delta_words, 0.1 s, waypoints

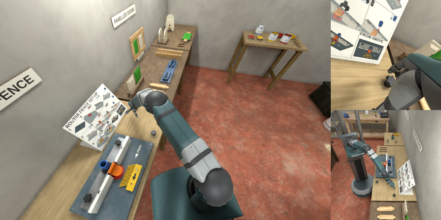R -259 833 655, 0 100 -1, -55 0 84, 72, tips 15 -12 123, 15 106 124, 6 43 74. Base. Camera 925, 0 78 63, 100 0 0

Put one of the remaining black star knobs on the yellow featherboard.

R right 0 ccw 1 open 1t500501500i500500500m500500500 B573500493
